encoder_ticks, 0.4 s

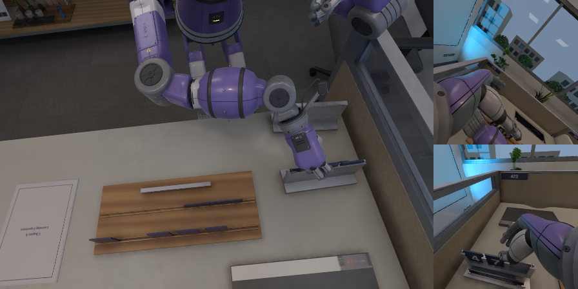R joints 107 8 -78 80 39 -63 97, 631 152 146, 8 54 -84, 99 -17 -2, 17, tips 15 31 124, 24 62 125, 6 63 125, -10 40 66. L joints 114 29 -25 131 55 -105 124, 472 45 506, 41 -85 -34, -89 -45 7, 96, tips 15 12 123, 21 -106 124, 4 -106 125, -13 -107 122. Torso joints 340. Base. Camera 831 -124 729, -47 4 -88, 20 98 -7
3265,2139,1165,2960,2495,1331,3153,17,15,31,124,24,62,125,6,63,125,-10,40,66,3341,2381,1768,3536,2675,857,3464,96,15,12,123,21,-106,124,4,-106,125,-13,-107,122,340,0,0,2048

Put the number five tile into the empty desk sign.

3251,2304,1195,3051,2562,1364,3062,17,15,31,124,24,62,125,6,62,125,-10,40,65,3341,2381,1768,3536,2675,857,3464,96,15,12,123,21,-106,124,4,-106,125,-13,-107,122,340,0,0,2048
